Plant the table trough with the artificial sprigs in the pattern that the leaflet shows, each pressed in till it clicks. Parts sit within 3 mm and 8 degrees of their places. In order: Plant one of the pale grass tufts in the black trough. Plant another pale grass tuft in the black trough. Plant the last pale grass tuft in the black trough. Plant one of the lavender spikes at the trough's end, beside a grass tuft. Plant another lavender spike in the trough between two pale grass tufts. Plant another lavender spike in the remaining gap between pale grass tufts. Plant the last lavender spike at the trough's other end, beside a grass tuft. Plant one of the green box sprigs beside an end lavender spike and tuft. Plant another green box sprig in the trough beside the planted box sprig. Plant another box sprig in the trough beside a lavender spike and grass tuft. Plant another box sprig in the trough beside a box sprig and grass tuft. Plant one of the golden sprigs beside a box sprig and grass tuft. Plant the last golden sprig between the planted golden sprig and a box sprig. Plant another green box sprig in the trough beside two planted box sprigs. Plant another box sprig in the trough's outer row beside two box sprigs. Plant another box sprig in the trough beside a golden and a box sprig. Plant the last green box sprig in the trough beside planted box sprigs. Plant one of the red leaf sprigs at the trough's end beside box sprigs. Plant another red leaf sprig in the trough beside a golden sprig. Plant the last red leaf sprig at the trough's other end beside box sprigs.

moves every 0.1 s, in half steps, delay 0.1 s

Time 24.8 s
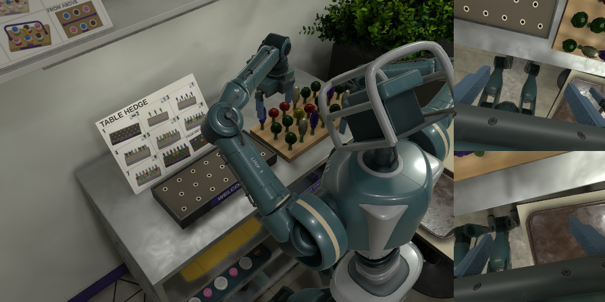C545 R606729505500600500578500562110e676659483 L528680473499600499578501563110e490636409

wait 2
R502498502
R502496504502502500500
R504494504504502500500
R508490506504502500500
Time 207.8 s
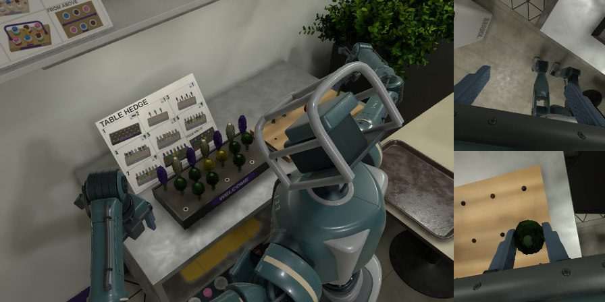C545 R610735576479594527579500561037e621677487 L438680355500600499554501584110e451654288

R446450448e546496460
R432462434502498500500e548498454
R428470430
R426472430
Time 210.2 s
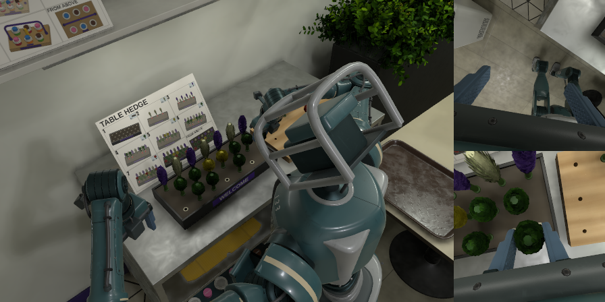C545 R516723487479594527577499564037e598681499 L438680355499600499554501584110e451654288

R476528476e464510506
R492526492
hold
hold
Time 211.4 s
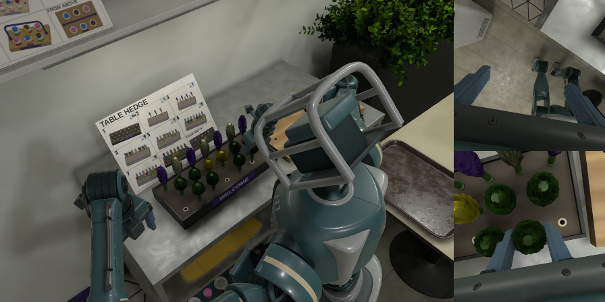C545 R510731482478594526576500565042e589683501 L438680355500600499554501584110e451654288

hold
hold
R500512500
R500524500
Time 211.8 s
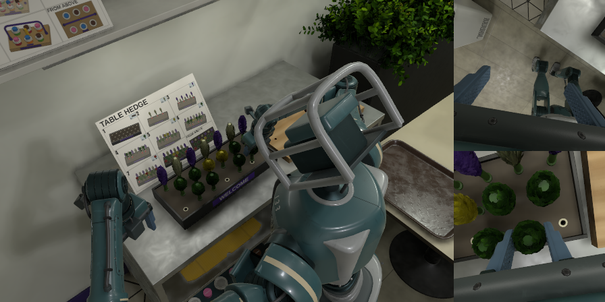C545 R510732482478594526576500565042e589684501 L438680355500600499554501584110e451654288

R500530500
R500528500
R502526500
hold
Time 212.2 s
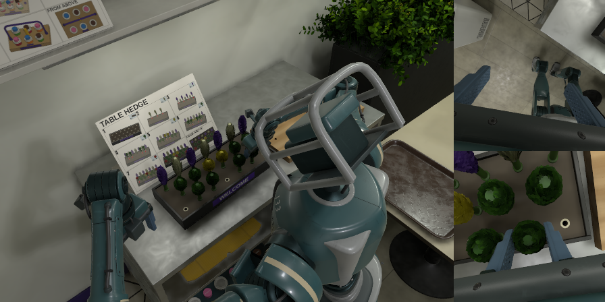C545 R510735482477593527576500565042e589685501 L438679355499600500554501584110e451654288

R502512500
R500498500
R502496500
hold
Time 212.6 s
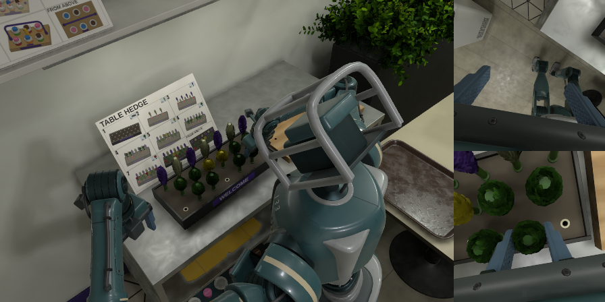C545 R510735482478594526576500565042e589685501 L437680355500600499554501584110e451654288

hold
hold
R502496500500500498510
hold
hold
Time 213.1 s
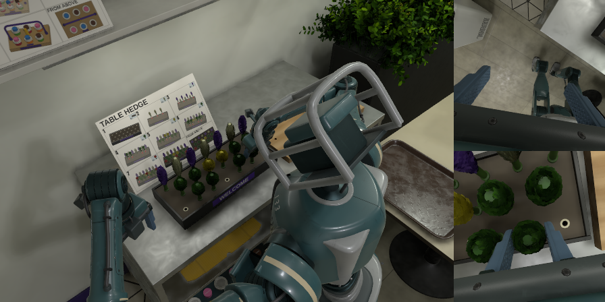C545 R510735482478594527576500564052e589685501 L438680355500600499554501584110e451654288

hold
R498496500
R500482502
R504464506
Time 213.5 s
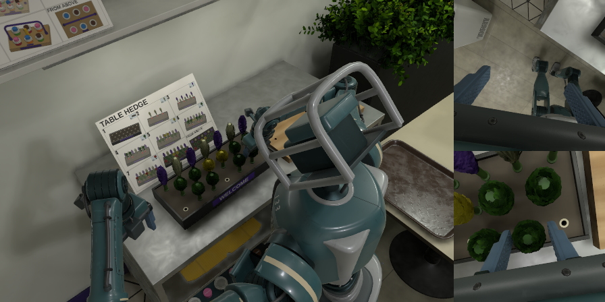C545 R510733482478594527576500565052e589684501 L438680355500600499554501584110e451654288

R510448522
R518440540
R532458566500502500500
R542486586
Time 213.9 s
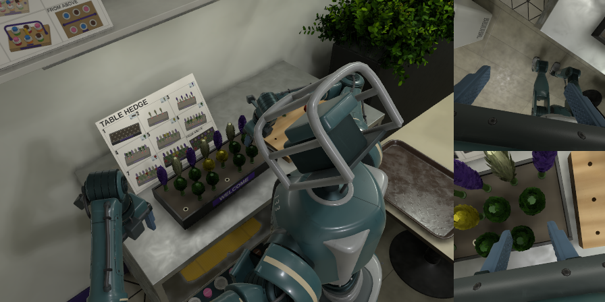C545 R514722490478594526577500564052e597680499 L438680355500600499554501584110e451654288

R544506596500502500500
R544516596
R544520596500502498500
R546520596
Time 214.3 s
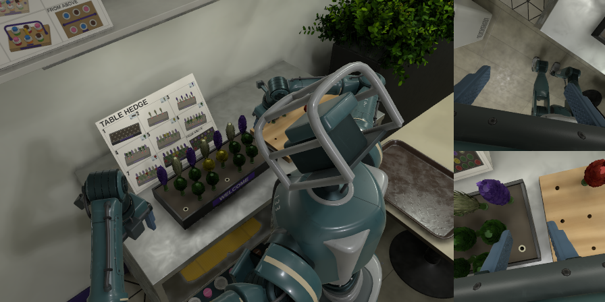C545 R523724509478594526577500564052e608679495 L438680355500600499554501584110e451654288

R546520596502502500500
R546520594502504500500
R542518586
R534516572
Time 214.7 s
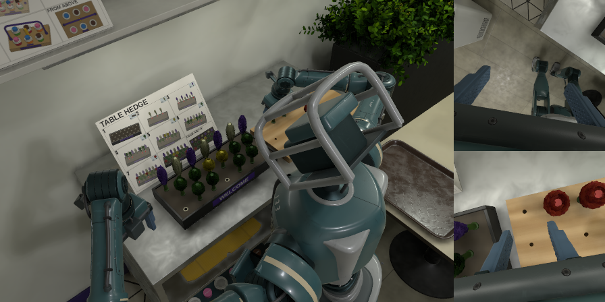C545 R533728529479594527578500562052e615677491 L438680355500600499554501584110e451654288

R526512556
R518508538
R510504520
hold
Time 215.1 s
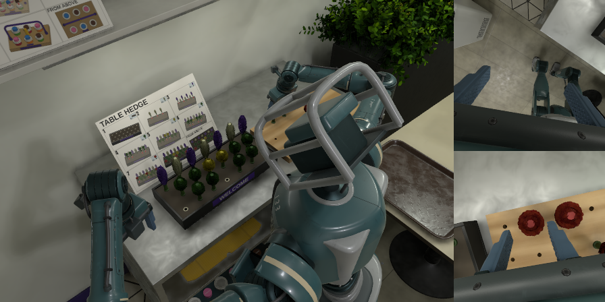C545 R538731540479594527578500562052e616677491 L438680355500600499554501584110e451654288

R500500500500502500500
hold
hold
R498512500
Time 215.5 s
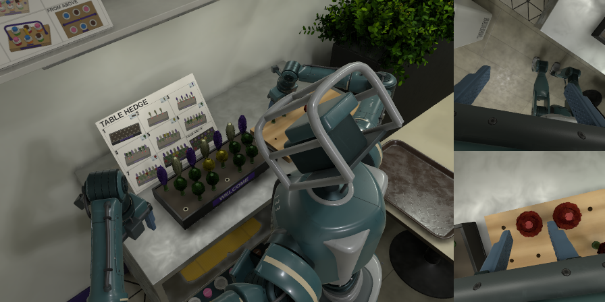C545 R538731540479594527579500561052e616677491 L438680355500600499554501584110e451654288

R496528502
R492540508
R492544512
R492536510
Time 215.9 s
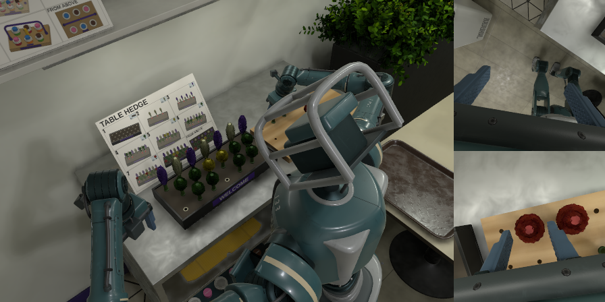C545 R537738542479594527579500561052e613678492 L438680355500600499554501584110e451654288

R494526506
hold
R500504502
hold
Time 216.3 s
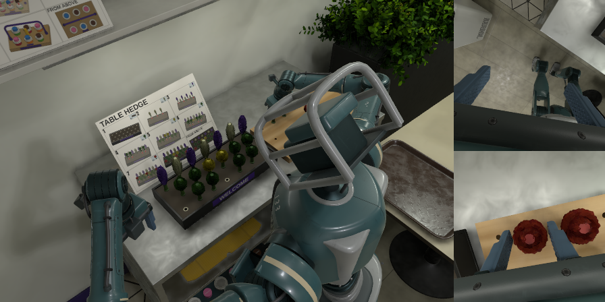C545 R536742543479594527579500561052e612679493 L438680355500600499554501584110e451654288

R500500500
R500500498500500500460
R500500500500500500460
R500500500500500500460
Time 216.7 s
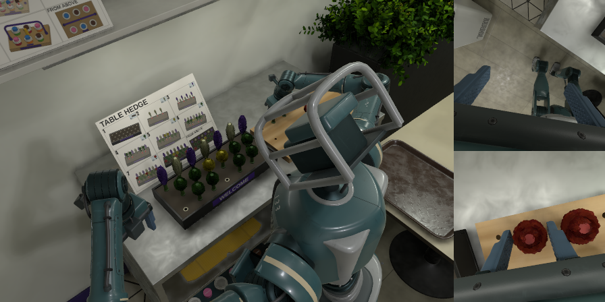C545 R536742543479594527579500561043e612679493 L438680355500600499554501584110e451654288

R500500500500500500460
R500496500500500500490
R500482500500500500490
R498462498500500500490
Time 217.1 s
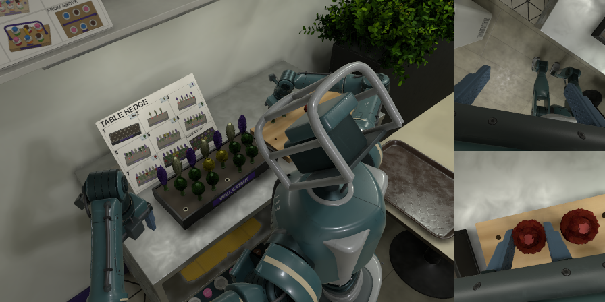C545 R536741543479594527579500561042e612679493 L438680355500600499554501584110e451654288

R492442490
R482428478
R464430456
R450438436500498500500
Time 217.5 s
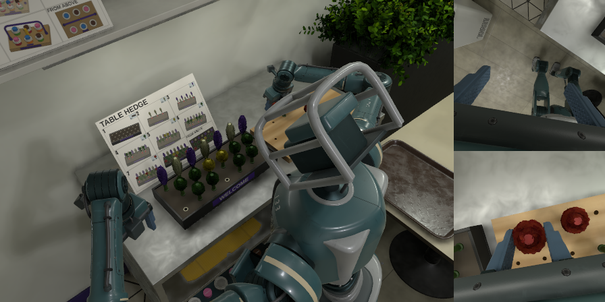C545 R533728539479594527579500561042e612678492 L438680355500600499554501584110e451654288

R444444426
R444444426e460498518 Le500500500
R444444426
R442444426
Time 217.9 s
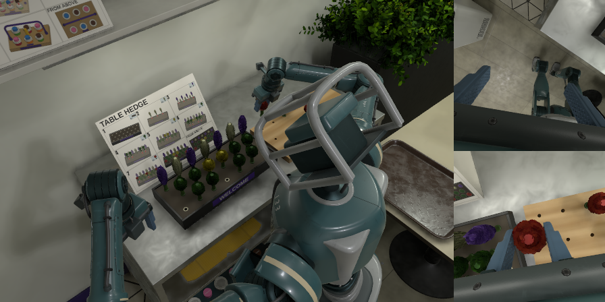C545 R521715523479594527579499562042e606678496 L438680355500600499554501584110e451654288

R442452424
R440460422
R436478418500498500500
R434494414e420494512
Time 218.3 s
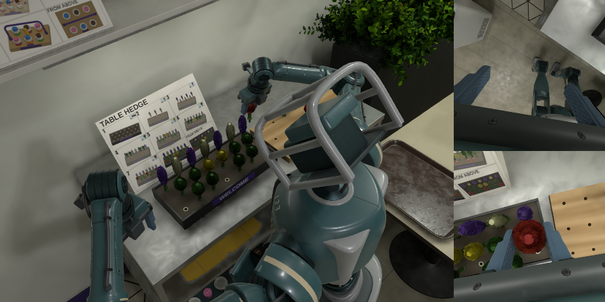C545 R506705504479594527578499562042e587678501 L438680355499600499554501584110e451654288

R434502412e416492508
R434504412
R434504414498498502500
R434502412
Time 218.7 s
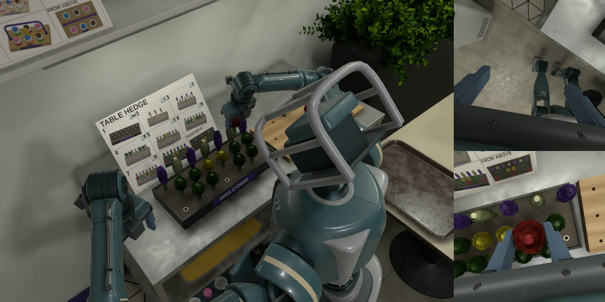C545 R494706487479594527578499563042e573677502 L438680355500600499554501584110e451654288

R436504412e404484482
R434504412500498500500e408466476
R434502414e410472470
R434502414e410466460
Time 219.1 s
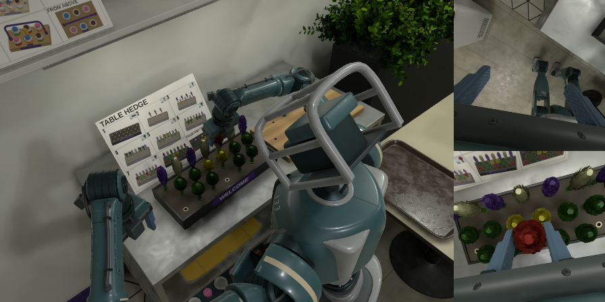C545 R479706468479594527577499563042e551673499 L438680355500600499554501584110e451654288

R436504414e414472454
R436504412e412484446
R434506412500498502500e414496440
R436514416e424500438
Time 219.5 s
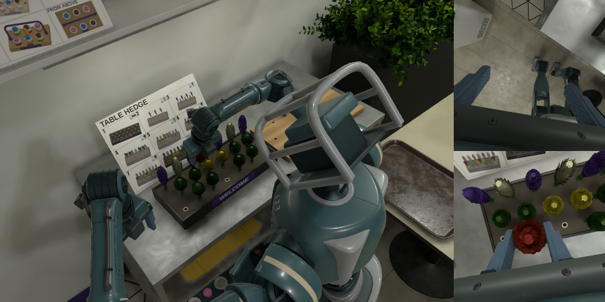C545 R463707447479594527577499564042e526667485 L438680355499600499554501584110e451654288

R446544426498498500500
R456568440
R468578458500498502500
R476574468
